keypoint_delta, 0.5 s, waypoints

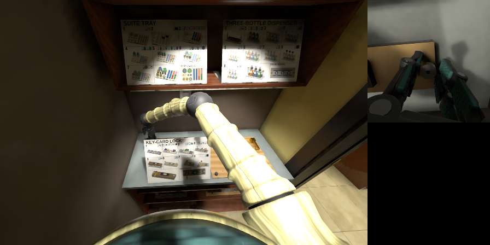R -267 778 672, 0 100 0, -95 0 32, 32. Base. Camera 844, 0 65 76, 100 0 0

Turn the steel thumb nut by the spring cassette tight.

R497500507491499549510499450 B500500500
